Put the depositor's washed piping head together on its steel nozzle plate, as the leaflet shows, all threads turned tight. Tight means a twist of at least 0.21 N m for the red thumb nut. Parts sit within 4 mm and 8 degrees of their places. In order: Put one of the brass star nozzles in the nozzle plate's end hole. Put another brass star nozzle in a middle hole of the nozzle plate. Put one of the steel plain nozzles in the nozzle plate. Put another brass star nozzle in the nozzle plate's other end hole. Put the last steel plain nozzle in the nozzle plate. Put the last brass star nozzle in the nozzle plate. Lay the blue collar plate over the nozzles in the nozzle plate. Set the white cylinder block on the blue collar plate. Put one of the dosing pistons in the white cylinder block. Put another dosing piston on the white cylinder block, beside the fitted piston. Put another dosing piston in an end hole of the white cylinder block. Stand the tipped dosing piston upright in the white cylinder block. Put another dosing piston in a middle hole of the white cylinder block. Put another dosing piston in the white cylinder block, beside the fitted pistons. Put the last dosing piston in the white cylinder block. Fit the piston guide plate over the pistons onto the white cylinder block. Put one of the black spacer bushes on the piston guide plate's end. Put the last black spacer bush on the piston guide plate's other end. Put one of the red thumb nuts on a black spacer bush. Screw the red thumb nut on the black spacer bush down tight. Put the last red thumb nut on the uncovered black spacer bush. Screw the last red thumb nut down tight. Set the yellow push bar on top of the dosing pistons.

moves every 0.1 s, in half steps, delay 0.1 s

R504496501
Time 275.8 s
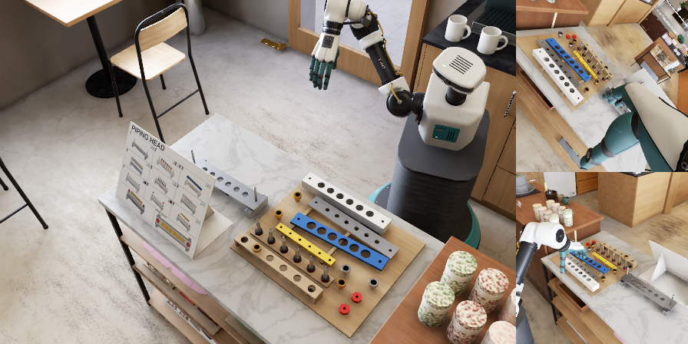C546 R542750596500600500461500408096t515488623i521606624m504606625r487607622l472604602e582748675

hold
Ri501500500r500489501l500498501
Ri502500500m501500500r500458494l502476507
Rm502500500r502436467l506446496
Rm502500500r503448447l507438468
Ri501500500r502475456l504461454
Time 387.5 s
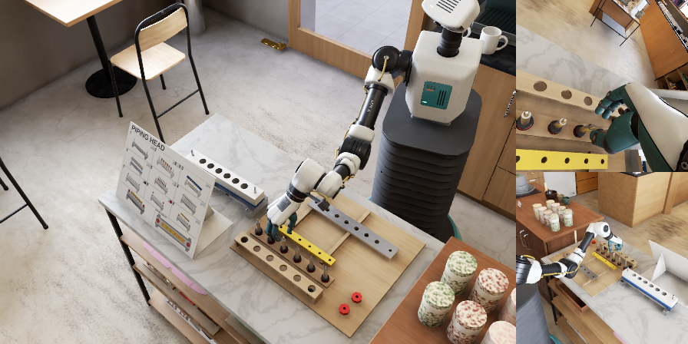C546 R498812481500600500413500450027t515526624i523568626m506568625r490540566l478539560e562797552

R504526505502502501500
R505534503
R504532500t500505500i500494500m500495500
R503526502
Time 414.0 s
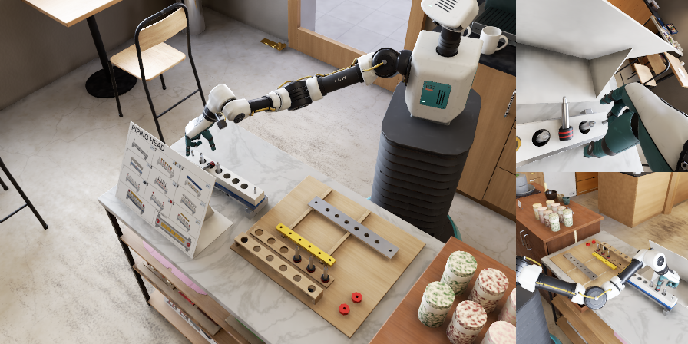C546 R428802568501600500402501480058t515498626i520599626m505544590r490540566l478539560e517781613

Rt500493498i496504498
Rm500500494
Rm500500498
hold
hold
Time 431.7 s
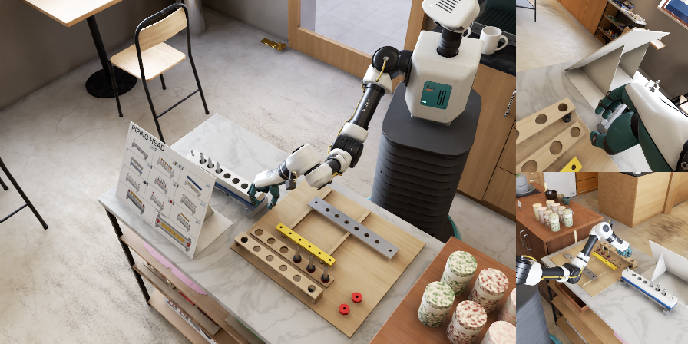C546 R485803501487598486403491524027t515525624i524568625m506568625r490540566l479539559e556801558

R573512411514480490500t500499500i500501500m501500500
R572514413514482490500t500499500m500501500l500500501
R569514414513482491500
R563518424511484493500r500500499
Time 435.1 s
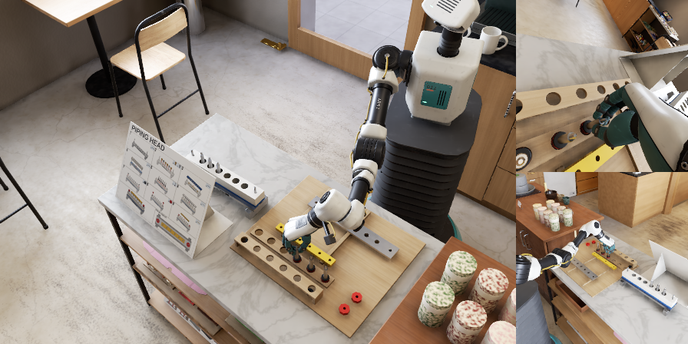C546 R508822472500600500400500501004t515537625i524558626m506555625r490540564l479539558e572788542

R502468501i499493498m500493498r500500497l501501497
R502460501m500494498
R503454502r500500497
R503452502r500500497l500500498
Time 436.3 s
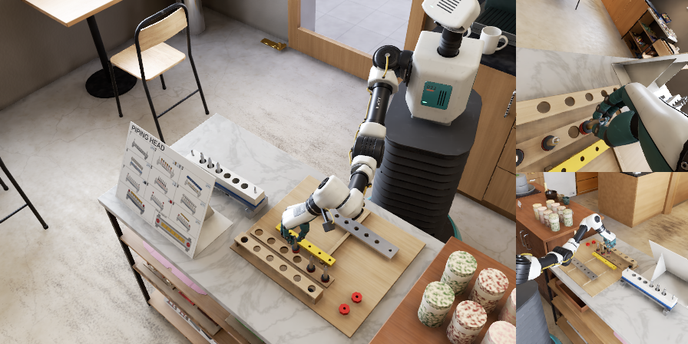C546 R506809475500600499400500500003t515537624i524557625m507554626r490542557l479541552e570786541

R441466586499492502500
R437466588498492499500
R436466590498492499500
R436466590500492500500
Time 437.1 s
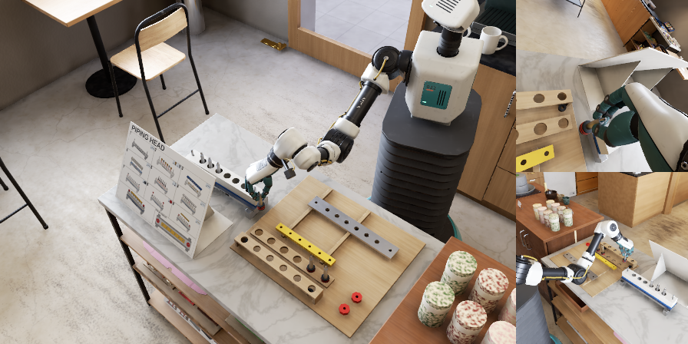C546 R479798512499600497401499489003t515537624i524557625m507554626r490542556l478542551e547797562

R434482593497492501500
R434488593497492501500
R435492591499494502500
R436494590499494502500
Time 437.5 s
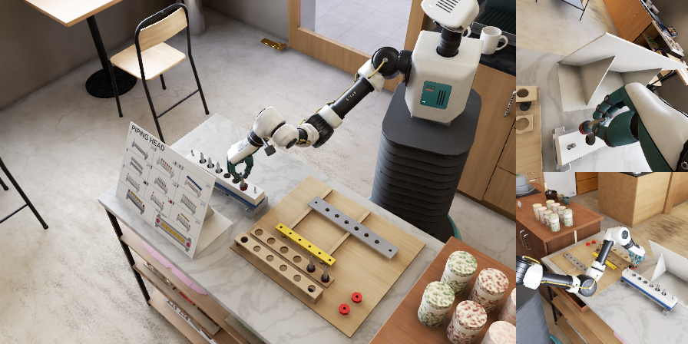C546 R464795531500600496401499483003t515537624i524557625m507554626r490542556l478542551e532797582

R437496588497492501500
R448506574
R467516552500496500500
R486512526
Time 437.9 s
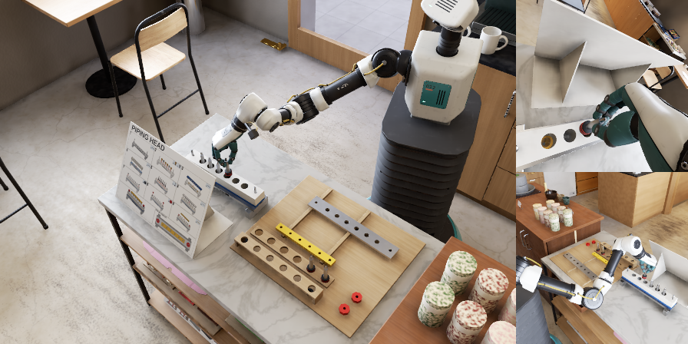C546 R452797547500600495402499479003t515537624i524557625m507554626r490542556l478542551e522791606

R497502508
R502496501499500502500
hold
hold
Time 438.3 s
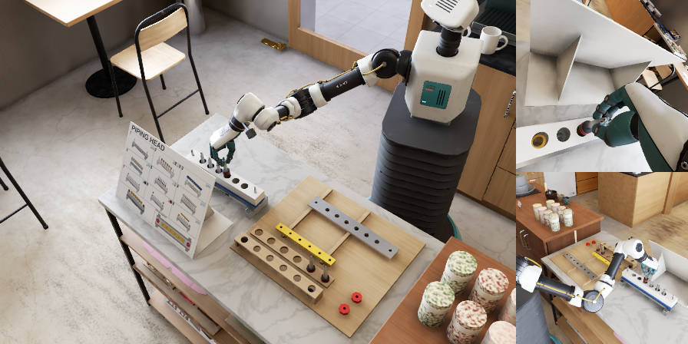C546 R451798549499600495402498478003t515537624i524557625m507554626r490542556l478542551e521790611

R506498499502500504500
R508502498506500509500
R508510498
R504514500502500504500
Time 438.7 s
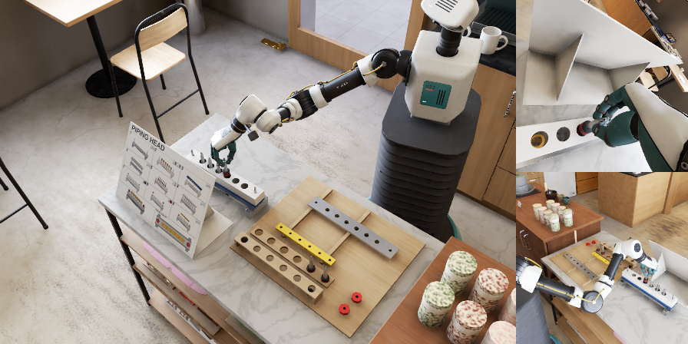C546 R451799549496600498403495478003t515537624i524557625m507554626r490542556l478542551e521791611

R502516501
R502516501
hold
hold
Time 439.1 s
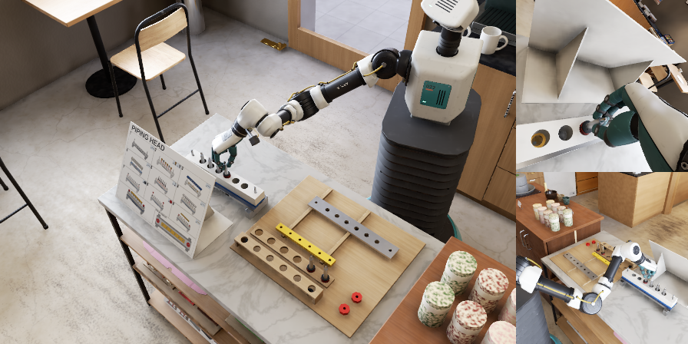C546 R451803549495600498403495478003t515537624i524557625m507554626r490542556l478542551e522793612

hold
R503508502
R503520502
R502524501
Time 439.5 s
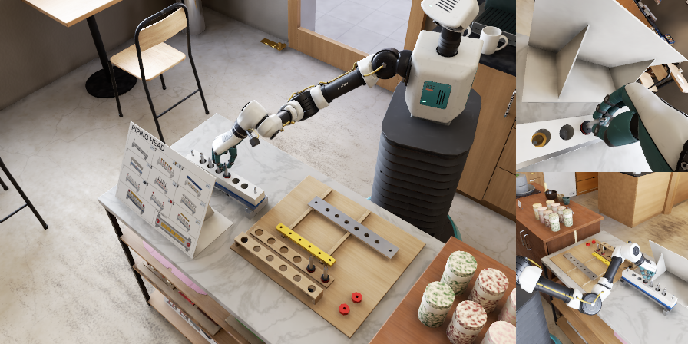C546 R451805549495600498403495478003t515537624i524557625m507554626r490542556l478542551e523793612

R503520499t501508498i499496499m499496498
R503516499t500503499i500499499m500499499
R502506501t500499500i500501500m500501500
R502500501t500497500i500503500m500503500
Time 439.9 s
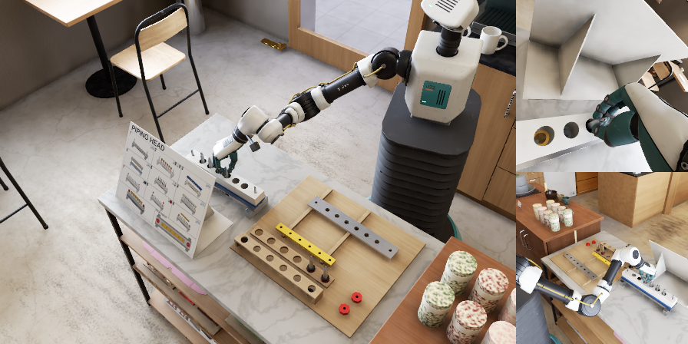C546 R451809549495600498403495478004t516536625i524557625m507554625r490542556l478542551e524795614

Rt500495500i500505500m500505500
Rt500489500i500511500m500515500r500500503l500498504
Rt500491500i500508500m500511500r500499504l500499503
Rt500495500r500498507l501498506
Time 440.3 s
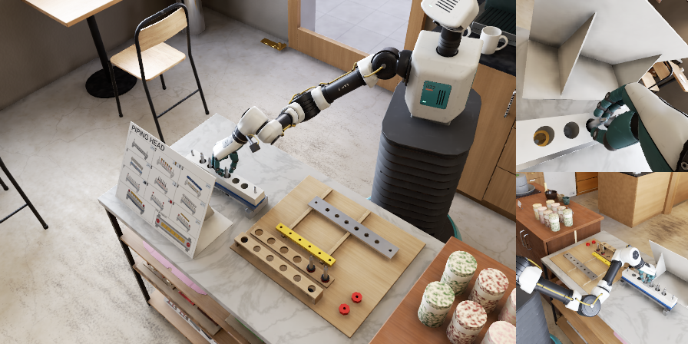C546 R451810549495600498403495478021t515528625i524565625m507564625r490542557l478540553e524795614

Ri499500500m500501500r500500504
R504490500i499500500m500501500r500500504l500500503
R506466499r500500502l500500502
R511440490i500501500r500500502l500500502
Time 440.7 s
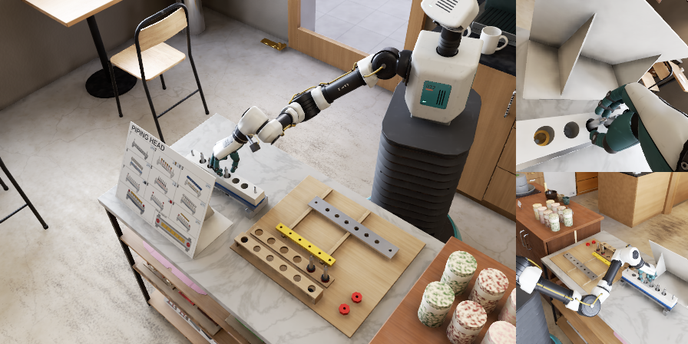C546 R451809549495600498403495478027t515526625i523568626m507568625r490541563l478540557e524795614

R531440465r500500502
R554462437501500498500
R567484417r500499501
R571494410501498498500r500499501
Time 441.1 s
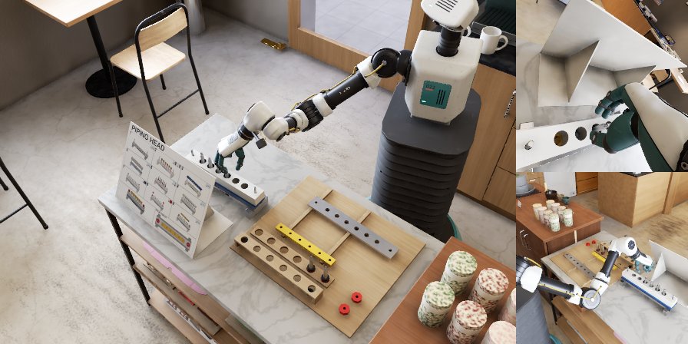C546 R458799540496600498403495478027t515526625i523568626m507569625r490541565l478539559e525796602

R571500415
R571500417
R570502416501500498500
R572504413
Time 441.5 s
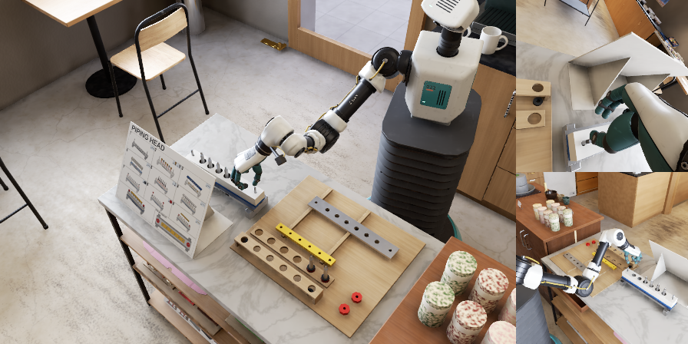C546 R473800521496600499403496477027t515526625i524568626m507569625r490540566l478539559e537801579

R571504415501498498500
R571506415
R568506415
R571508415
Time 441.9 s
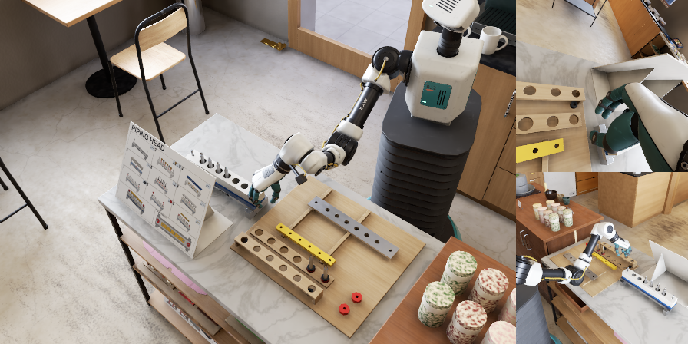C546 R487802503498600499403498476027t515526625i524568626m507569625r490540566l478539559e551801562

R570508416500498500500
R571508415499498497500
R568510415
R571510415
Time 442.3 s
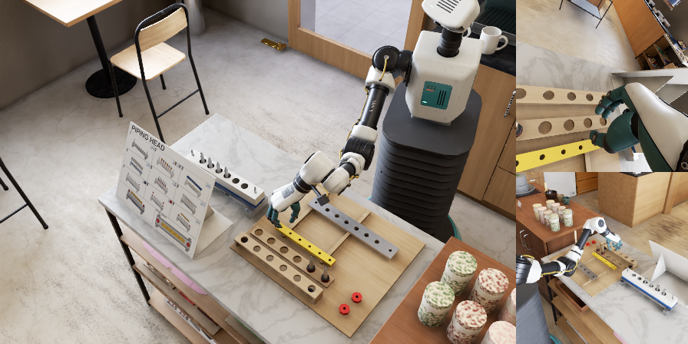C546 R501804485499600500403499476027t515526625i524568626m507569625r490540566l478539559e564796550

R571512415
R566512419500498500500
R551520438
R538526458
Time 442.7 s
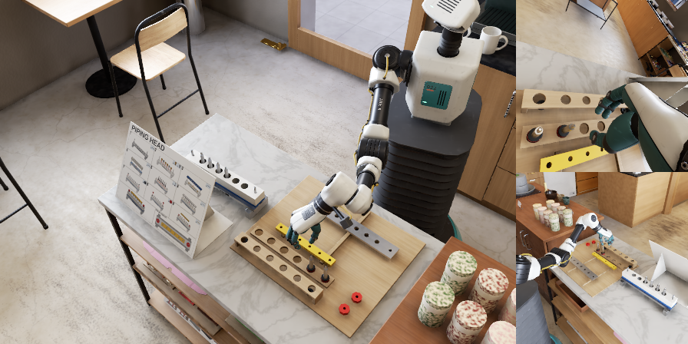C546 R515808467499600500403499475027t515526625i524568626m507569625r490540566l478539559e574788541

R519518481498500499500
R509504494
hold
hold
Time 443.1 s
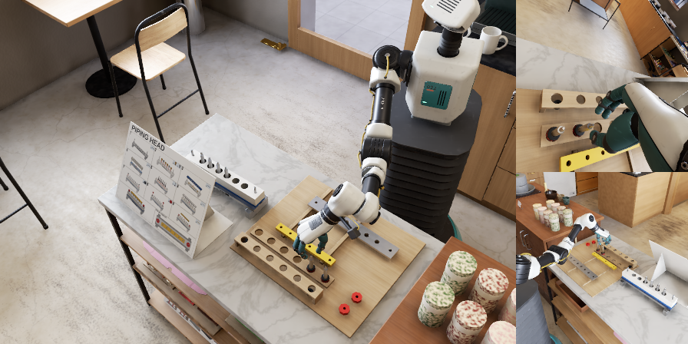C546 R519811463500600500403500475027t515526625i524568626m507569625r490540566l478539559e577785539

R502512501
R501528498
R502538501
R502536501t500506500i500494500m500495500
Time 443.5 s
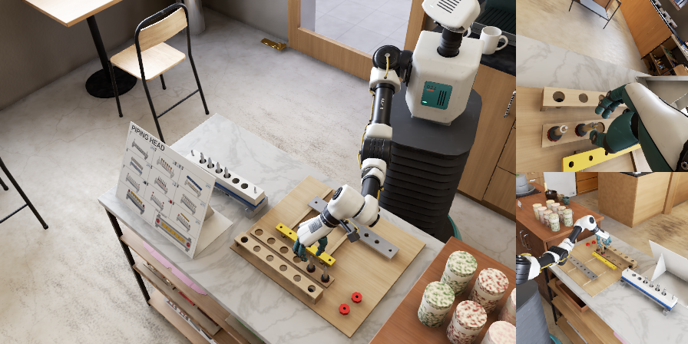C546 R518815463500600500403500475027t515526625i524568626m507569625r490540566l478539559e577786540

R503528502
R502516501i500494500m500495500
R503506502t499505500i500494500m500494500
Rt499505500i500494500m500495500
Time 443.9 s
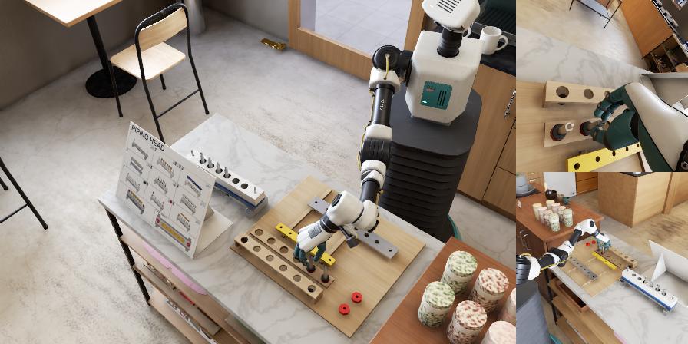C546 R518821463500600500403500475016t516531625i524562626m507564625r490540566l478539559e577788541

Rt500505500i500494500m500494500
Rt500506500i500494500m500494500
Rt500502500i500494500m500494500
Rt500504499i500498499m500499499
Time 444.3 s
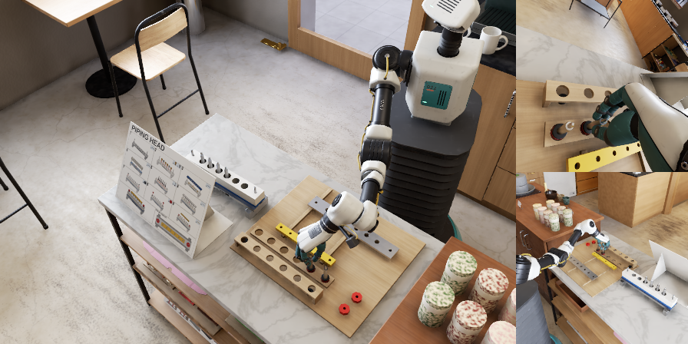C546 R518822463500600500403500475006t515535625i524556626m507557626r490540566l478539559e577789541

Rt501509497i499497498m499498498r500500498l501500499
Rt502514495i499497498m499497497r500500497l501500497
R502496501i499495498m499495497
R502494501i499494498m500493497r500500497
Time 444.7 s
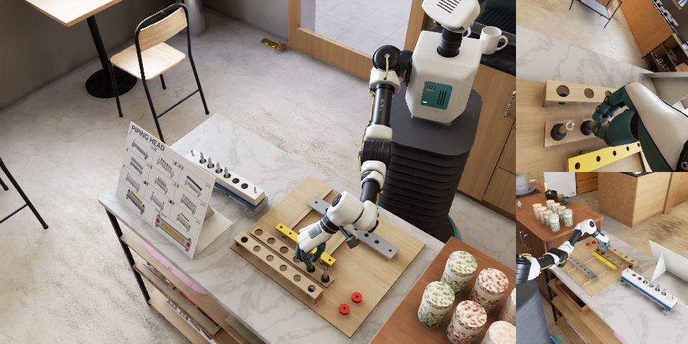C546 R518822463500600500403500475004t515537624i524556626m506558625r490540564l479539557e577789541

R502488501t501510497i498493498r500500497l500500498
R503478502l500500498
R503468502t501511497r500500497l500501498
R503460502
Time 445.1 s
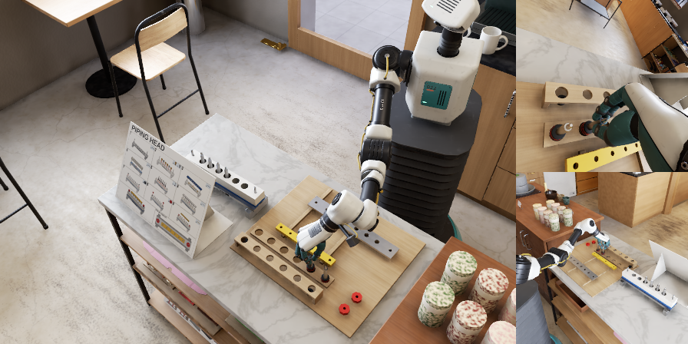C546 R518819463500600500403500475004t515537625i524555626m506557625r490540561l479539555e577788541

R502452501t501512496i499495498m500495498r500501497l500501498
R502452501
R503468502
R503484502m499494497r500501498l500501498
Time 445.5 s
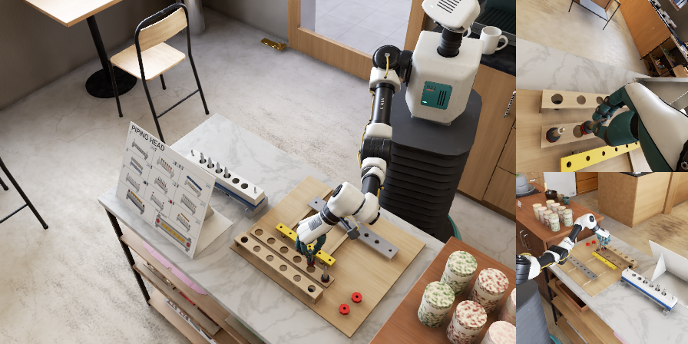C546 R518811463500600500403500475003t515537624i524555626m507557626r490541558l479541553e577785539

hold
hold
R485488524r499501499
R467478548
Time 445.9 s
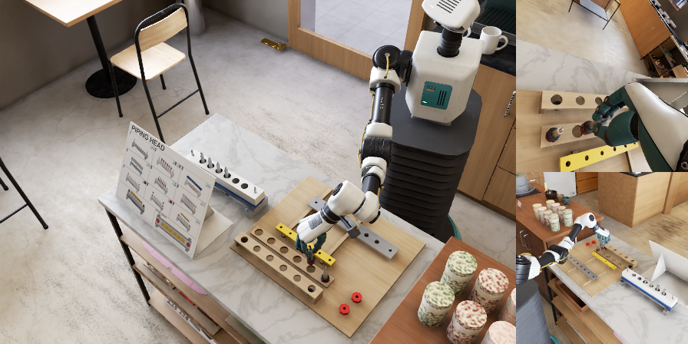C546 R518810463500600500403500475003t515537624i524555626m506557625r490542556l478542551e577785539

R452470569500502500500
R445466579
R442466584
R442466584500500500500
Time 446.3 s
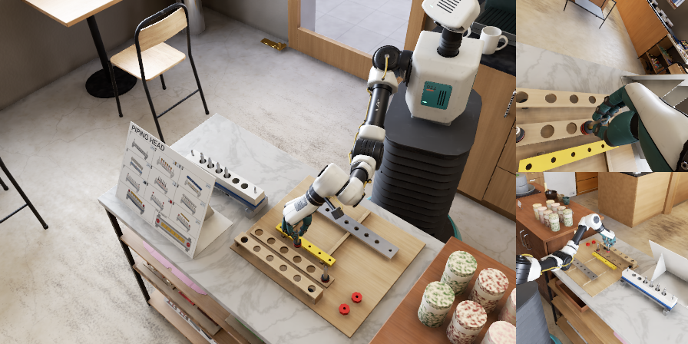C546 R507805478500600499403500475003t515537624i524555626m506557625r490542556l478542551e571791544

R440466583500502500500
R439466585
R440468583
R441470586500502500500
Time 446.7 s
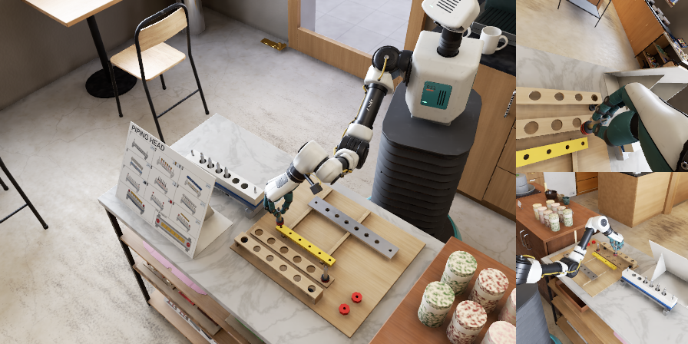C546 R494798495500600499403499476003t515537624i524555626m506557625r490542556l478542551e560796552

R442470584
R440470583
R439472585
R438474586498502499500
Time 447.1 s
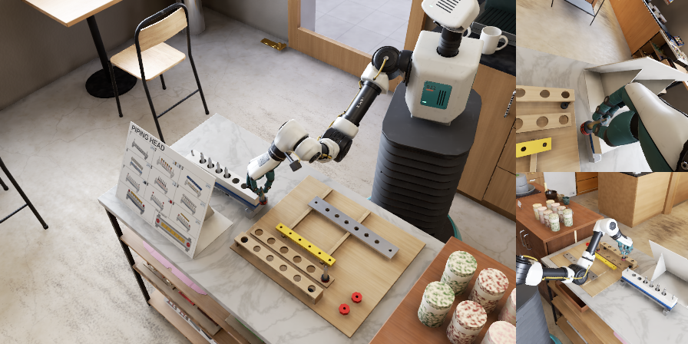C546 R481793513500600499403500477003t515537624i524555626m506557625r490542556l478542551e546797563

R441484586
R441496586
R441510586499500502500
R442518580i498494498r500501500
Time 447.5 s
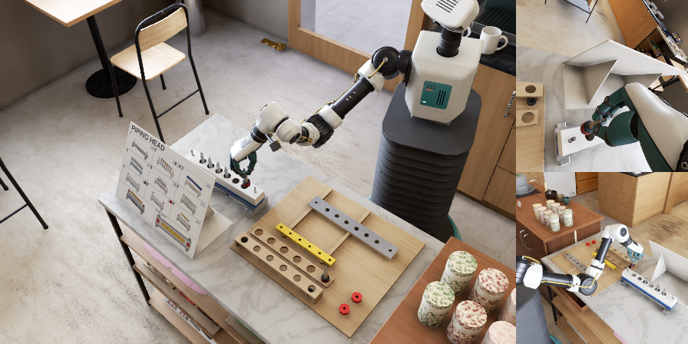C546 R468792530500600498402500478003t515537624i524555626m506557625r490542556l478542551e532796581

R456526562
R472528544
R489518521
hold
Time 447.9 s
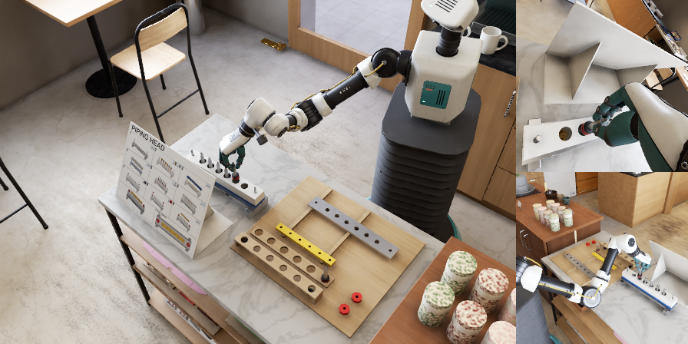C546 R459798542500600498403499478003t515537624i523555626m506557625r490543556l478542551e525795601

hold
R502496501500502500500
hold
hold
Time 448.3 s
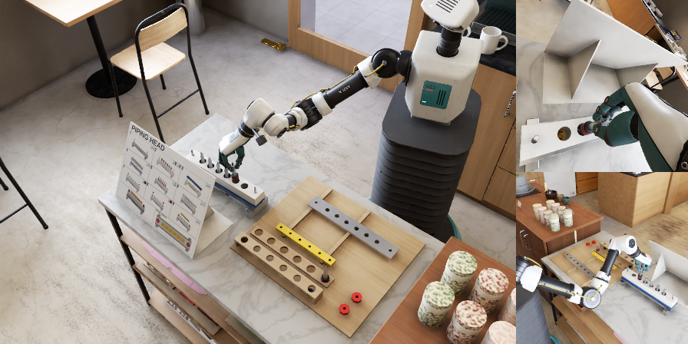C546 R459798542500600497402499478003t515537624i523555626m506557625r490543556l478542551e524795602

R503498499498500499500
R501502498499500497500
R500510500
R500514500
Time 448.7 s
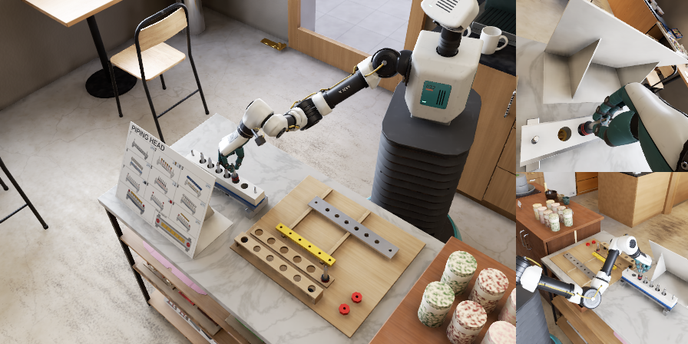C546 R458799542501600497402501478003t515537624i523555626m506557625r490543556l478542551e524795602

R502516501
R503514502
R504508500
hold
